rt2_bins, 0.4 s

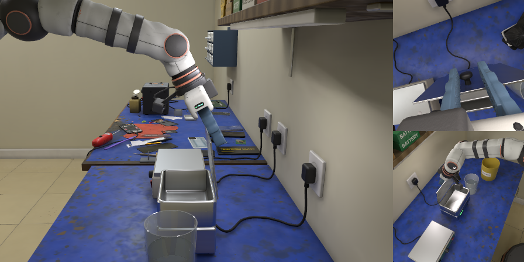R 542 -555 235, 34 -33 -88, -70 -71 0, 33. Camera -47 -1032 446, 71 65 -26, 68 -74 1

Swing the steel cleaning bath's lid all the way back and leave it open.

0 126 133 142 128 128 128 167
